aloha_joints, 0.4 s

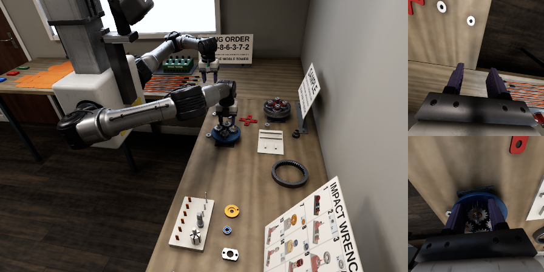R joints 101 -12 -112 75 -73 71 -8, 467 175 67, 0 -1 -100, 100 1 0, 47. L joints 120 84 -108 131 100 -97 -43, 347 391 179, 1 0 -100, -100 0 -1, 47. Torso joints 425. Base. Camera 623 -770 727, -22 76 -61, 97 22 -8
[2.097, 1.474, -1.892, 2.284, 1.739, -1.686, -0.757, 0.50, 1.763, -0.216, -1.948, 1.309, -1.271, 1.237, -0.139, 0.50, 0.425, 0.000, 0.000, 0.000]

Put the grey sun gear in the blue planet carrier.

[2.067, 1.417, -1.897, 2.247, 1.722, -1.637, -0.678, 0.28, 1.891, -0.133, -1.849, 1.387, -1.196, 1.340, -0.147, 0.50, 0.425, 0.000, 0.000, 0.000]
